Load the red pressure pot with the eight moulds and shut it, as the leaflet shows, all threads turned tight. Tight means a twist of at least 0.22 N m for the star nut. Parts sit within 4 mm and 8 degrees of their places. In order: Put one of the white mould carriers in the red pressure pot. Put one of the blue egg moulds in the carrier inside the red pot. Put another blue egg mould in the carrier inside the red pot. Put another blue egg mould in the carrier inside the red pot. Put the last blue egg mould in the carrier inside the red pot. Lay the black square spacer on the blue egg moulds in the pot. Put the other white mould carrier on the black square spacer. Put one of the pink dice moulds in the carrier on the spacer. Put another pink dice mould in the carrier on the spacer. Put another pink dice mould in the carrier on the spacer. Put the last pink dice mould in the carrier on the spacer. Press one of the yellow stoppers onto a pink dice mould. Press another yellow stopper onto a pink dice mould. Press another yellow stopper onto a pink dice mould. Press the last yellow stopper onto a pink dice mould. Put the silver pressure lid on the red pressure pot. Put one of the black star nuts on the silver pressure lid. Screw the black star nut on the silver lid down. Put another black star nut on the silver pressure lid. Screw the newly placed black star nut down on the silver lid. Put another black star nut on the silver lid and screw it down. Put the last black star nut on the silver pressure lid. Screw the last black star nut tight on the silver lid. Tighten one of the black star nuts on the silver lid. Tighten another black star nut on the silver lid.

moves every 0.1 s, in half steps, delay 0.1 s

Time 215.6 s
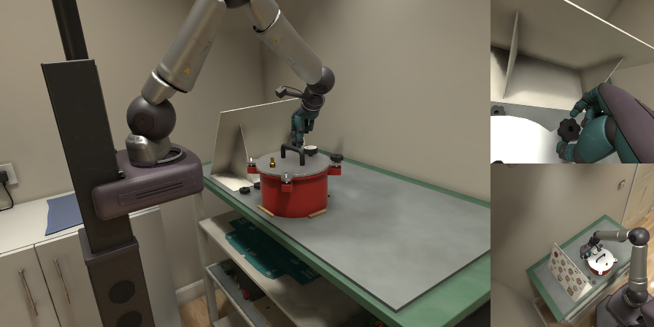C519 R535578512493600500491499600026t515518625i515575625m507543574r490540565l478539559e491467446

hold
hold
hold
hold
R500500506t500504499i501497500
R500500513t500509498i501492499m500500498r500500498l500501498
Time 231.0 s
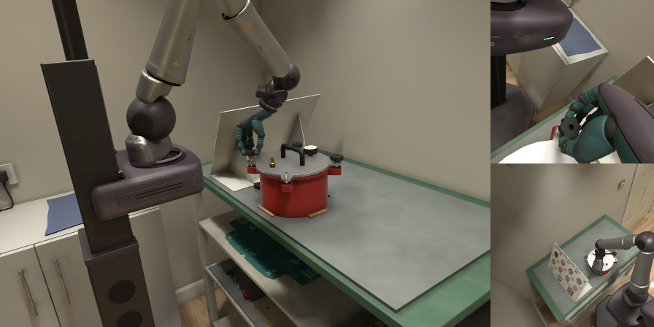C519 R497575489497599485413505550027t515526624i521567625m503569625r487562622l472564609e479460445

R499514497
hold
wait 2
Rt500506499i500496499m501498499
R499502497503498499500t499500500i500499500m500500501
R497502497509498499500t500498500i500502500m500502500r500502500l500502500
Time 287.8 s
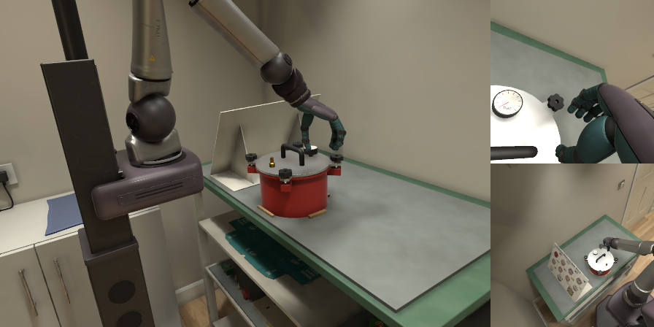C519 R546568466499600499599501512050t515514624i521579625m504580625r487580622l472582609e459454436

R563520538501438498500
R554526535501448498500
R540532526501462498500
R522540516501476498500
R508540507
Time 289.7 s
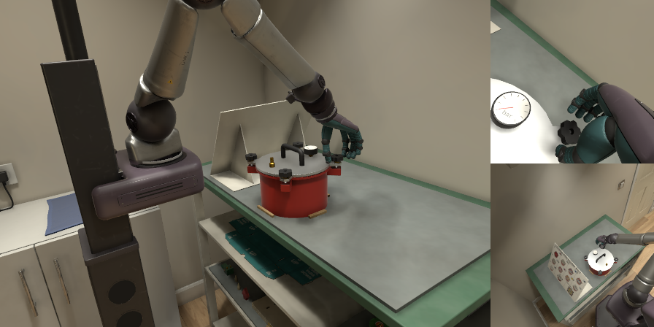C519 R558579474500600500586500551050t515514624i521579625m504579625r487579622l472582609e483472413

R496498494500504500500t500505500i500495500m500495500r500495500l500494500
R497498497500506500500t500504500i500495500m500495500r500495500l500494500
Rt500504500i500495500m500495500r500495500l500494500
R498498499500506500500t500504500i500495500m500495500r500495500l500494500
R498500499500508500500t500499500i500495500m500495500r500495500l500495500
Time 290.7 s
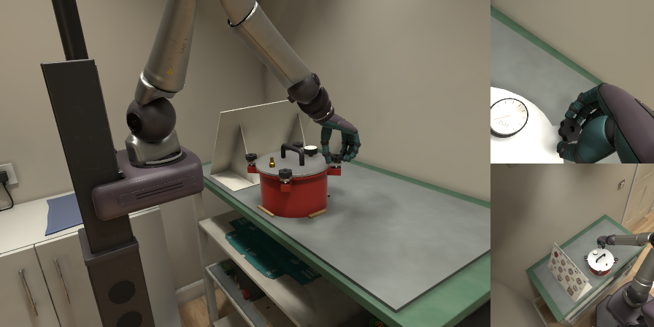C519 R557579474499600500595501531032t514519625i522568626m504564626r488562622l472562609e480463431

R499494497501566498500t502524494i499487496m500495497
R499494497501574498500t504538486i499480493m501490495
R501494496501582498500t505541482i499476491m501485494
R501494496501586498500t503534487i499479493m501486495
R501494496498588499500t501528490i499481494m500487495r500498500l501498500
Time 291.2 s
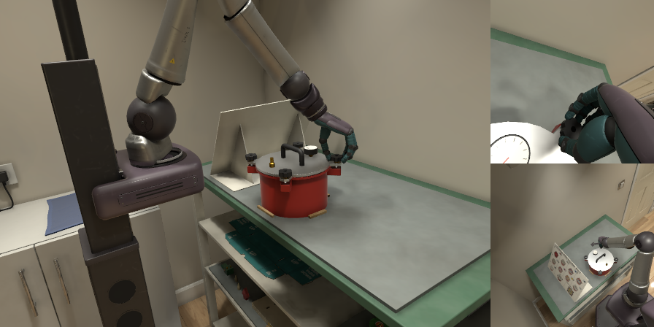C519 R557579474500600500598500482021t517527624i522562625m504564625r488560622l472562609e480460448

R502496494498588499500t501531487i498483494m501486494
R500496494500588500500t502536484i498482493m501485494
R500496494500588500500t503540481i498480492m501484493
R497496495500588500500
R497496495499588502500i498480491
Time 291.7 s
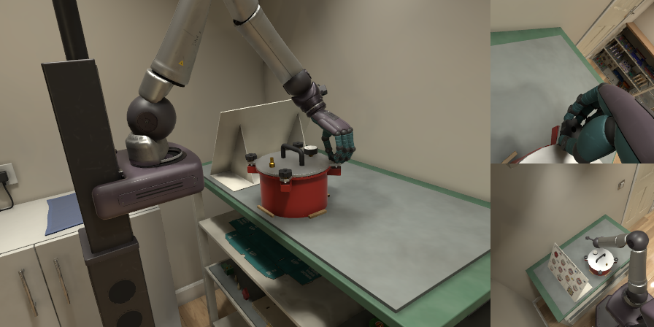C519 R558579474501600500575500433020t517527624i522561625m503564626r488558622l473560609e484463454

R497496495499588502500t502539481m502483492
R497496495501586503500
R497496495502586501500
R497496497500586500500t502537483i498482492m500483493
R497496497500586500500
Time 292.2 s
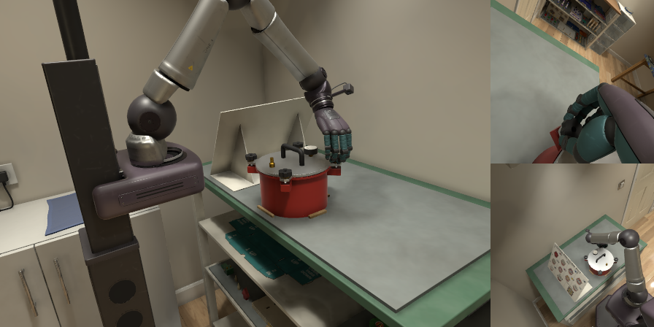C519 R558579473500600500524500403020t516528624i522561625m504564626r488558622l473560609e493469459

R495496496500586500500t502535485i498483493m501484493
R494496498502574501500
R496494499502550501500t501529489i498486495m502485494
R496496501
Rt501533486i498484494m500484493
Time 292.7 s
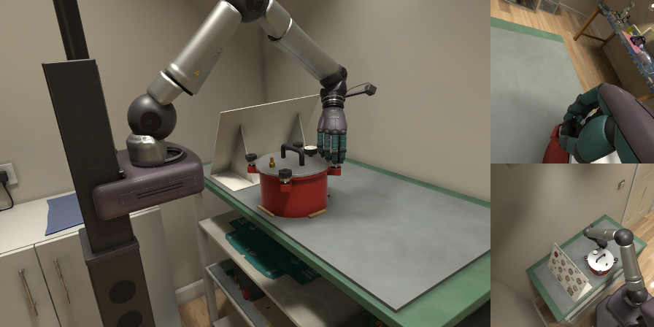C519 R558579472500600500474500403020t516528624i522561625m504565626r488558622l473560609e501476462

Rt502537483i498481492m500482492
Rt503539481i498480491m501482491
hold
R498498499500500500500
hold
hold
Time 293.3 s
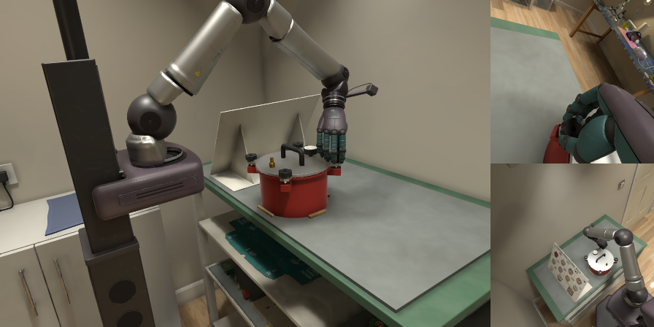C519 R558579472500600500471500404019t517528624i524560625m504565626r488558622l473560609e501477462

hold
R497496501500496500500t500528489i497486494m500487494
Rt500509498i499496499m500496499
R495496503502496501500t500499500i500501500m500501500r500501500l500501500
Rt500497500i501503500m501503500r500504500l500504500
Rt499495500i501505500m501505500r500507500l500507500
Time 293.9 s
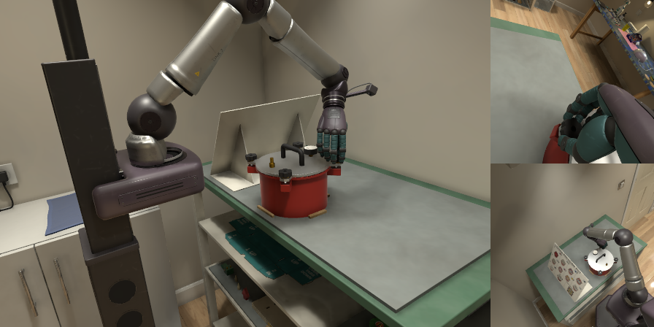C519 R558579473500600500473499404023t517526624i524563625m504567626r488558622l473561609e501477462

R497498501500492500500t498487500i500515500m500513499r500516500l500515501
R498498499501462498500i498516500m500510499r500513500l500513501
R500498500501426498500t499494500i497511500m500505499r500512500l500511500
R498498499500396500500t499500500i497502500
R498498499500382500500t500502500
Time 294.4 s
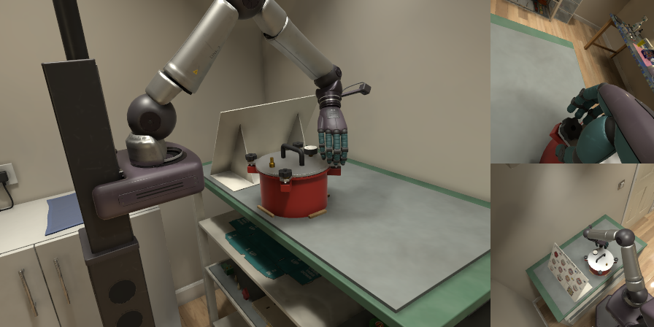C519 R558579473500600500496500400049t515514624i522580625m504578625r487576622l473578610e499474461

R497498501500376500500i499498500
R497498501500374500500
R497498503500374500500i500499500
R495498503500374500500
R495498503501374498500
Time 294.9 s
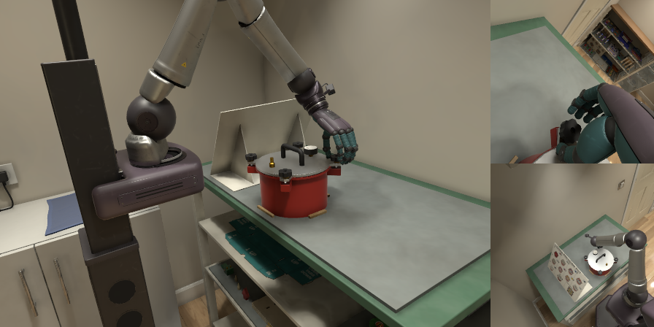C519 R558579473500600500573500432046t515516624i521577625m504578625r487578622l473579609e487464454

R493498502501376498500
R494498500501388498500
R494500500500402500500
R496500499500416500500e496504435
R499498497503440499500
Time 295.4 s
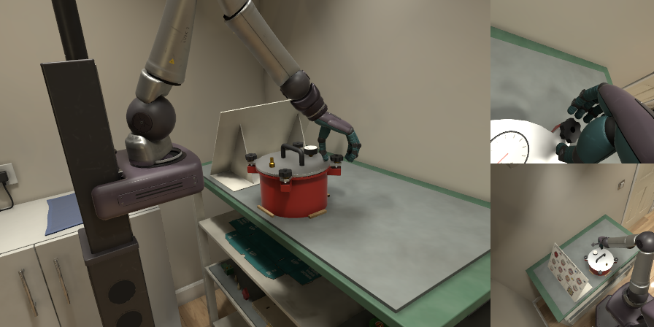C519 R557579474499600499600501510046t515516624i521577625m504578625r487578622l473579609e479460443

R501496496503466499500
hold
hold
hold
hold
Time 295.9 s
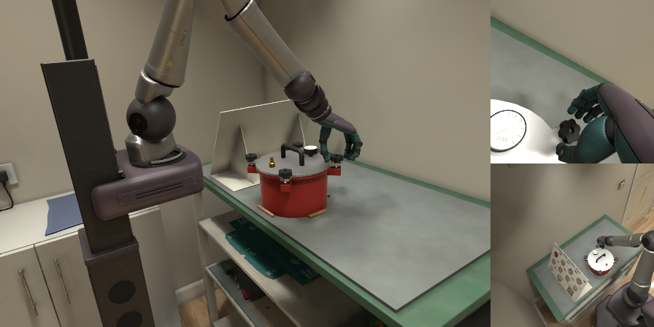C519 R557579474500600500597500524046t515516624i521577625m504578625r487578622l473579609e479461437

hold
hold
hold
R497498497
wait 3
R499500497t500504500i500496500m500496500r500495500l500496500
R499500497500502500500
R499500497500504500500t500504500i500495500m500496500r500494500l500496500
Rt500503500i500496500m500496500r500494500l500496500
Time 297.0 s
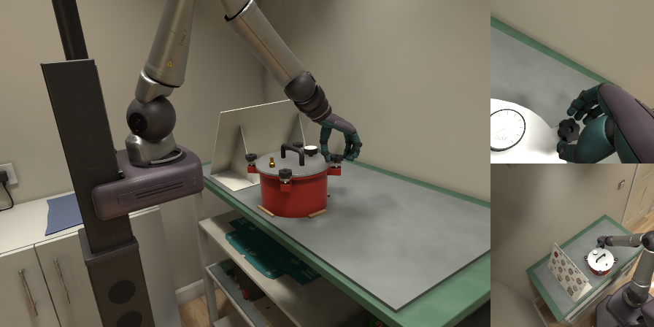C519 R557579473500600500597500524040t515519624i521574625m504574625r487574622l473576609e479461437

R498498499500506500500t500499500i500496500m500496500r500494500l500496500
Ri500496500m500496500r500494500l500496500
R498498499500508500500i500496500m500496500r500494500l500495500
R498498499500512500500i500496500m500496500r500494500l500495500
R498500499500524500500i500496500m500496500r500494500l500495500
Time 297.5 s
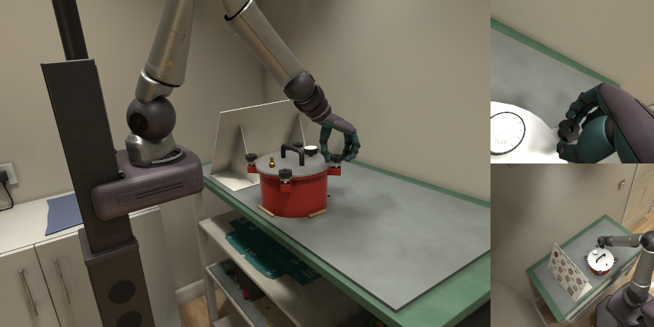C519 R557579473500600500598500520034t515519624i521567625m504568625r487564622l472569609e479461438

R498500499499538497500i500501500m500496500r500494500l500495500
R499500497499556497500i500501500m499496500r500494500l500494500
R499498497500572500500t500506500i500497500m500499500r500501500l500497500
R499498497500580500500t501520496i500489497m500496498
R498498499500584500500t503534489i499481494m500491496
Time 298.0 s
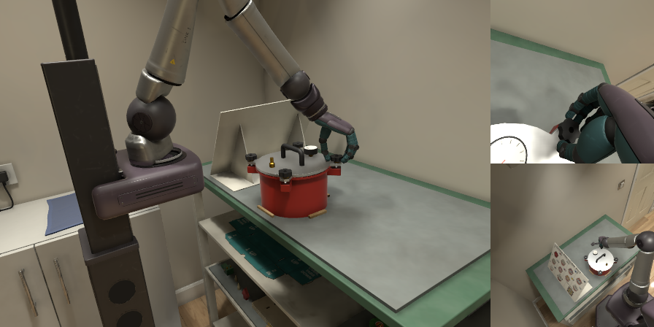C519 R558579473500600500599500487030t515521624i521566626m504565626r487558622l472562609e480460445

R498498499500586500500t506543481i499477490m500488494
R501498498500586500500t507541482i499477491
R501498498500588500500t509542481i499475490m501485494r500498500l500498500
R501498498500588500500
R501498498500588500500t511542481
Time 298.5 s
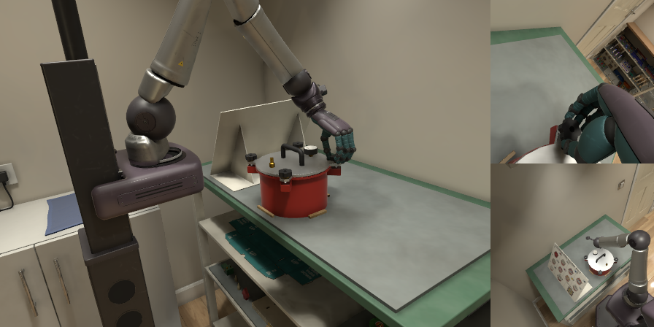C519 R558579473500600500575500434025t511525623i521564625m504565625r487559622l472561609e485463451

R501498498500588500500t512542481i499475490
R501498498499586502500
R499498497499586502500
R499498497500588500500t515542481m500484494
R501498498500588500500
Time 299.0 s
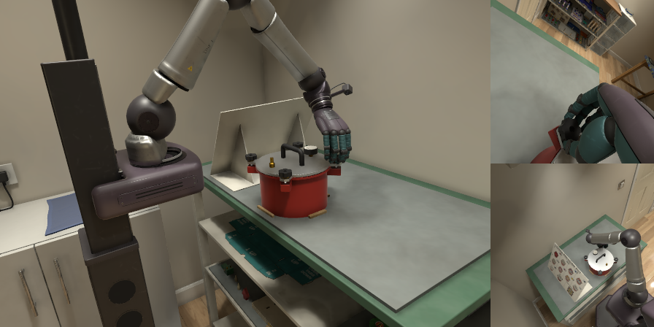C519 R557579473500600500525500403022t507526623i522563625m504563625r487558622l472560609e494469458

R501498496500588500500t519541481m501487495
R499498497500500500500t524541481
R496498499t519543481i497475490m501483494r500495500l500495500
hold
hold
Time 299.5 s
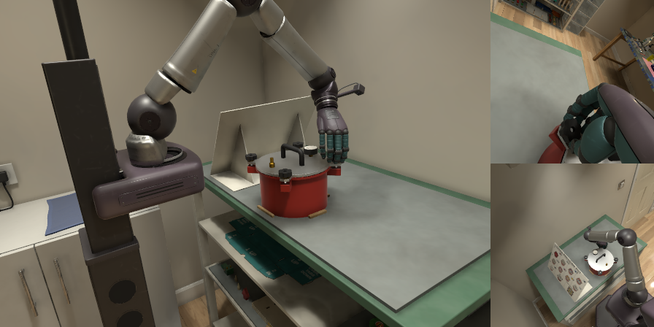C519 R558579472501600499506499400017t500530621i521560626m503563626r487555622l472556610e497472460

Ri498473488m502483494r500498499l501498500
Rt519541482i499474488m502485494
Rt509521495i499487496m501492498
R501500498502498501500t499500500i499501500m499500500r500501501l499501500
Rt499498500i499503500m499503500r500504501l499504500
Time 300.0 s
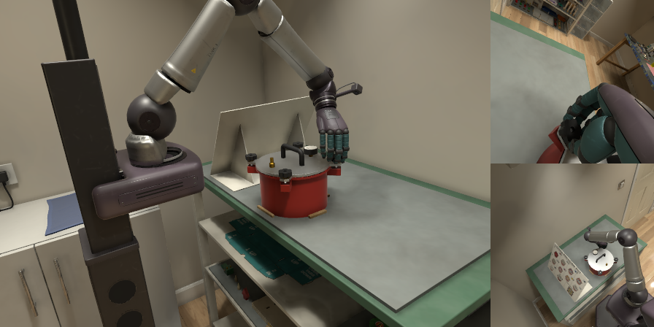C519 R558579472501600499508499400019t500528622i522561626m503563626r487553621l473555610e497472459

Rt500497499i498505499m499505499r500506501l500506500
R498498499t505491500i499513499m500511499r500519500l500514500
Rt512486502i499518499m501514499r500522499l500518500
R500498500502480501500t516487503m502509500l500513500
R500498500502446501500t510496502i500505500l501511499
